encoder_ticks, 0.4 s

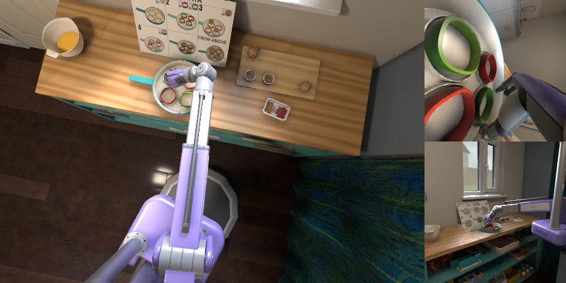R joints -22 79 188 55 -81 -154, 618 413 41, 32 59 -74, -88 48 1, 45, tips 15 2 122, 16 91 122, 7 33 71, -8 29 65, -17 31 57. Torso joints 691. Base. Camera 364 61 1105, 7 4 -100, 47 -88 0
1794,2944,188,2673,1121,294,45,15,2,122,16,91,122,7,33,71,-8,29,65,-17,31,57,691,0,0,2048

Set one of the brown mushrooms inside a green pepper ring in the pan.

1801,3015,175,2665,1086,354,52,16,-1,122,16,96,120,6,36,86,-9,30,76,-18,32,69,691,0,0,2048
